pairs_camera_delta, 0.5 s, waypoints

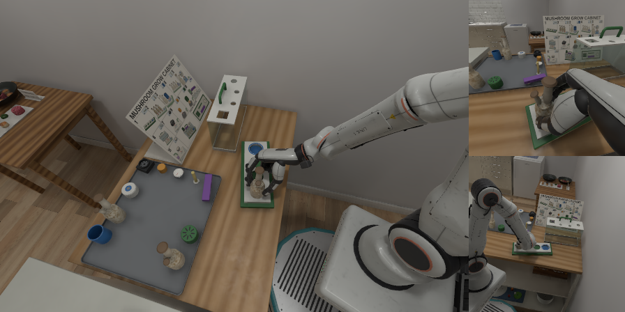R 87 110 782, -33 83 45, -76 -52 39, 46, tips 22 31 177, 34 97 178, 9 98 178, -15 61 79, -31 59 73. Base. Camera 791, -4 -57 -82

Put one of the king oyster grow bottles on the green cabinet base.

position x=+1 y=+2 z=+3 rotation rx=+0.1 ry=+0.1 rz=+0.1 grip=+4 thumb thumb_x=+1 thumb_y=-3 thumb_z=+0 index index_x=+0 index_y=+3 index_z=+0 middle middle_x=+0 middle_y=+3 middle_z=+0 ring ring_x=+0 ring_y=+1 ring_z=+0 little little_x=+1 little_y=-1 little_z=+0 | base forward=+0 left=+0 turn_left=+0.0
